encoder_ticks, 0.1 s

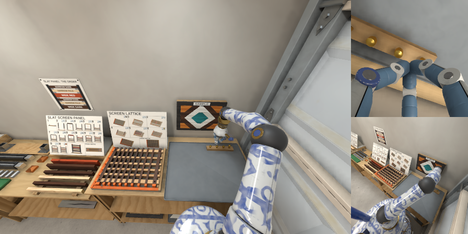R joints 34 50 37 75 -31 65 -80, 609 -124 102, 0 0 -100, 7 100 0, 0, tips 0 -7 147, 7 4 147, -6 4 147. Torso joints 508. Base. Camera 27 154 748, 80 3 -60, 4 -100 0
2433,2619,2468,2897,1698,2789,1137,0,0,-7,147,7,4,147,-6,4,147,508,0,0,2048

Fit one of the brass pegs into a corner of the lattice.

2444,2628,2465,2875,1698,2799,1118,11,0,-17,147,14,8,147,-14,8,147,508,0,0,2048
